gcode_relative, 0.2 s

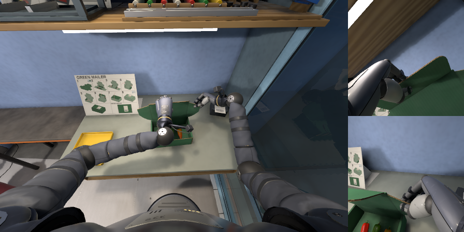R 626 -129 211, -3 71 -71, 100 5 0, 0, tips 14 38 124, 20 51 126, 4 52 125, -13 51 122, -27 49 109. L 572 29 280, 80 3 -59, -59 -2 -81, 0, tips 16 -40 123, 21 -52 125, 3 -51 125, -13 -51 122, -27 -52 109. Base. Head 0 50. Camera 125 -1 704, 64 0 -77, 0 -100 0

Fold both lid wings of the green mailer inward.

T2 G91 G1 X-3.4 Y-0.6 Z-9.5 A0.0 B-7.3 C0.0 S0.1
